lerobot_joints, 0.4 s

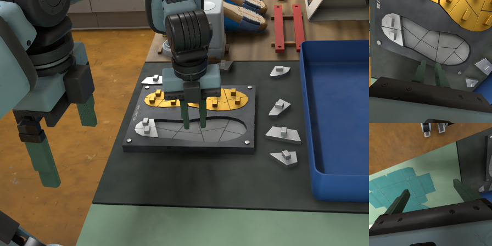R joints 145 36 -81 108 -63 105 -103, 424 -145 299, 0 0 -100, 0 100 0, 110. L joints 131 47 -105 109 95 -81 -14, 489 222 69, -1 0 -100, 96 26 -1, 23. Torso joints 359. Base. Camera 715 -589 695, -23 77 -60, 97 23 -9
{"right_j1.pos": 145.1, "right_j2.pos": 36.0, "right_j3.pos": -81.2, "right_j4.pos": 107.6, "right_j5.pos": -63.1, "right_j6.pos": 105.2, "right_j7.pos": -103.1, "right_grip.pos": 100, "left_j1.pos": 130.7, "left_j2.pos": 46.7, "left_j3.pos": -105.2, "left_j4.pos": 109.3, "left_j5.pos": 94.7, "left_j6.pos": -80.7, "left_j7.pos": -13.5, "left_grip.pos": 21, "t1.pos": 358.8, "forward.pos": 0.0, "left.pos": 0.0, "turn_left.pos": 0.0}

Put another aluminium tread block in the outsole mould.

{"right_j1.pos": 145.0, "right_j2.pos": 36.1, "right_j3.pos": -81.2, "right_j4.pos": 107.7, "right_j5.pos": -63.1, "right_j6.pos": 105.1, "right_j7.pos": -103.2, "right_grip.pos": 100, "left_j1.pos": 127.9, "left_j2.pos": 35.7, "left_j3.pos": -104.7, "left_j4.pos": 86.0, "left_j5.pos": 96.9, "left_j6.pos": -80.0, "left_j7.pos": -18.0, "left_grip.pos": 21, "t1.pos": 359.4, "forward.pos": 0.0, "left.pos": 0.0, "turn_left.pos": 0.0}
